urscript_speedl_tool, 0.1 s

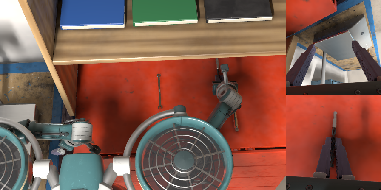R 214 1390 815, -2 67 74, 100 0 2, 9. L -332 1339 559, -46 85 26, -41 5 -91, 80. Camera 1409, -4 88 47, 100 5 0

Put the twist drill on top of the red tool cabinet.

speedl(in_tool([0.069, -0.017, -0.080, 0.00, 0.00, 0.00]), a=5) # right
rq_move(254) # right
speedl(in_tool([0.000, 0.000, 0.000, 0.00, 0.00, 0.00]), a=5) # left
rq_move(0) # left
